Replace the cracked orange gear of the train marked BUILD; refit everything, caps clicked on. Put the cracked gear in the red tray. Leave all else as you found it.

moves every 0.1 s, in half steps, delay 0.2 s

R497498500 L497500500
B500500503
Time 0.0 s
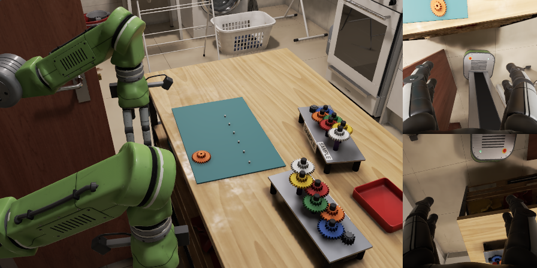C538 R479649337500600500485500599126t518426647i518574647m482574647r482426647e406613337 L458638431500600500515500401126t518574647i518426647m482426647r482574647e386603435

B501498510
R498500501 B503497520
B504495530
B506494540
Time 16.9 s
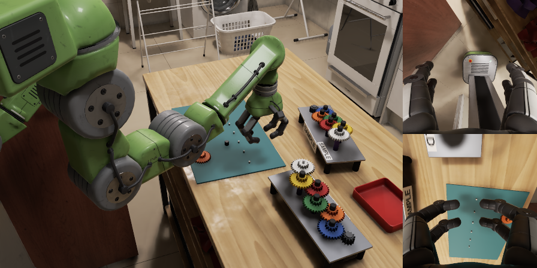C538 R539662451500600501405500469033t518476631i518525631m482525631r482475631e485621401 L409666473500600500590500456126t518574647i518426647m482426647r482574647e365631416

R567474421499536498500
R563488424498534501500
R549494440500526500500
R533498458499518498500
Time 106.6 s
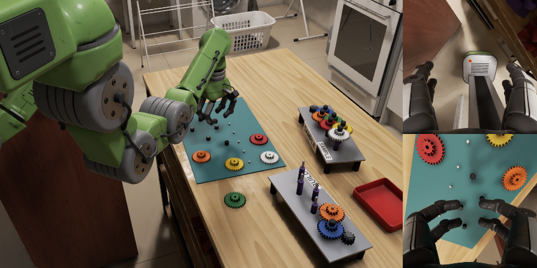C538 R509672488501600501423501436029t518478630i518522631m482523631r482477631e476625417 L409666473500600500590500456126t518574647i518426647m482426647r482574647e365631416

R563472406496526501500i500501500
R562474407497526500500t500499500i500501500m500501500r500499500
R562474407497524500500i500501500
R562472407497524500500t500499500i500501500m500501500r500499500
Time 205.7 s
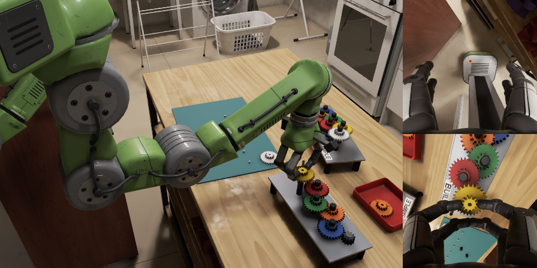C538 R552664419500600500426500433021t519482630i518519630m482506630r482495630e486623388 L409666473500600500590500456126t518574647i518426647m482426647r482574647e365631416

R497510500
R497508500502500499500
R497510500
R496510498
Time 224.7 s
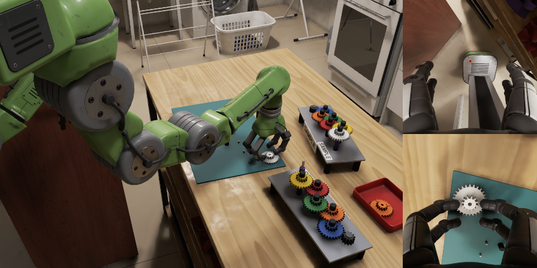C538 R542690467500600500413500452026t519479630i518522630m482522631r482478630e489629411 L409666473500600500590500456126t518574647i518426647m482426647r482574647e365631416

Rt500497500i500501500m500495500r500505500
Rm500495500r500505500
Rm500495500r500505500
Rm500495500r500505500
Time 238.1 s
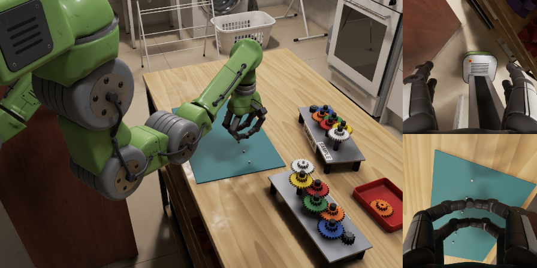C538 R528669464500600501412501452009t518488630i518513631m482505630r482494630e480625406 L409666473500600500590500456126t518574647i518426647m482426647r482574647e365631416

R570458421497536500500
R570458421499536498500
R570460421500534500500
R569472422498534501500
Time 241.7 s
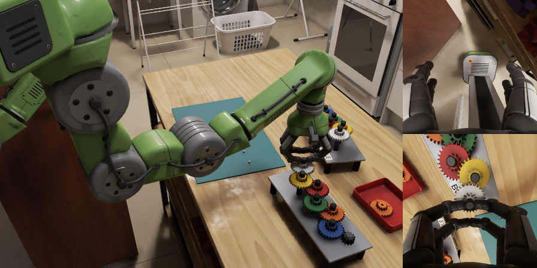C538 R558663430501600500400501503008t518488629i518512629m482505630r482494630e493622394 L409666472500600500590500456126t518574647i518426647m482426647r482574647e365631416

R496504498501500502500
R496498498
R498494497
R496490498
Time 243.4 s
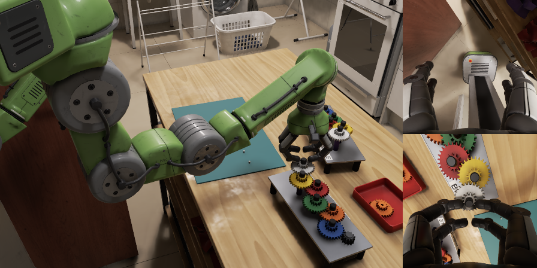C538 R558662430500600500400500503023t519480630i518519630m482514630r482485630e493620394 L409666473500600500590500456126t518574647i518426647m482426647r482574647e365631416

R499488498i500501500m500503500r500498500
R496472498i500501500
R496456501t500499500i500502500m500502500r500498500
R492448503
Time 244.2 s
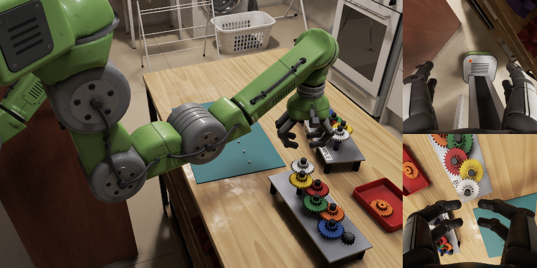C538 R556650433501600500400501501028t518478630i518522630m482522630r482478630e493612396 L409666473500600500590500456126t518574647i518426647m482426647r482574647e365631416

R441472570498476501500i500504500m500504500r500496500
R441474570500476500500t500493502i500507500m500507500r500493500
R449478558500480500500t500497501i500503500m500503500r500497500
R462484543501484502500t500495502i500506502m500506502r500494502
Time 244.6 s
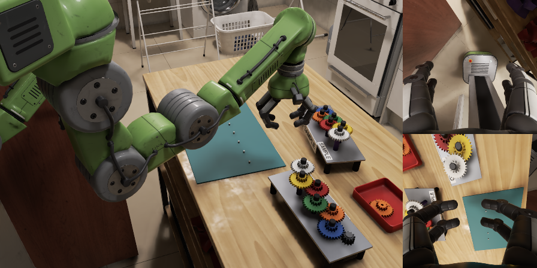C538 R545644447501600500401500485039t518472630i518527630m482527631r482472630e488608401 L409666473500600500590500456126t518574647i518426647m482426647r482574647e365631416

R476490524t500497501
R489496509501496502500
R497498500
hold
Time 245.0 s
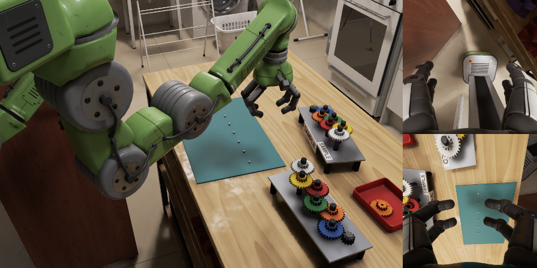C538 R539642453500600500402500478049t518467632i518533632m482533632r482467632e487606404 L409666473500600500590500456126t518574647i518426647m482426647r482574647e365631416

Re493484495
Re493484495
Re493484495
hold
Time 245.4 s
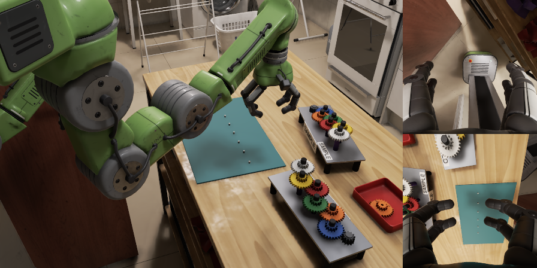C538 R539642453500600500402500478050t518467632i518533632m482533632r482467632e487605404 L409666473500600500590500456126t518574647i518426647m482426647r482574647e365631416

Re495490497
hold
hold
hold
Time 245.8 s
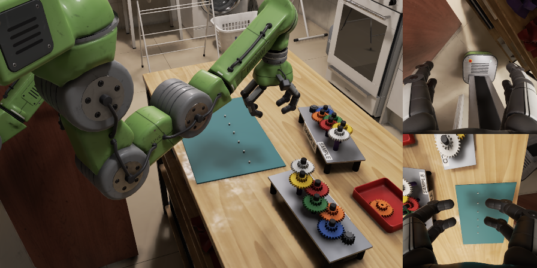C538 R539642453500600500402500478050t518467632i518533632m482533632r482467632e486604403 L409666473500600500590500456126t518574647i518426647m482426647r482574647e365631416

hold
hold
hold
hold
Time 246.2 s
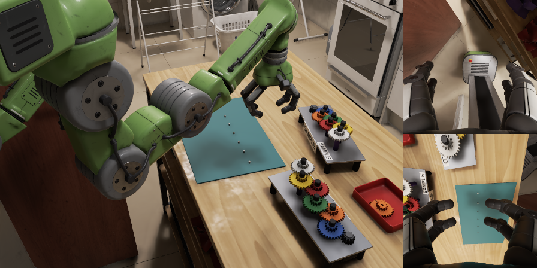C538 R539642453500600500402500478050t518467632i518533632m482533632r482467632e486604403 L409666473500600500590500456126t518574647i518426647m482426647r482574647e365631416

hold
hold
hold
hold
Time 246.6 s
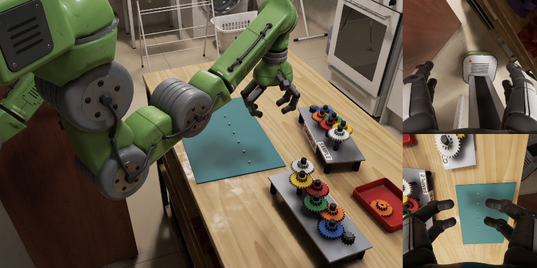C538 R539642453500600500402500478050t518467632i518533632m482533632r482467632e486604403 L409666473500600500590500456126t518574647i518426647m482426647r482574647e365631416

done
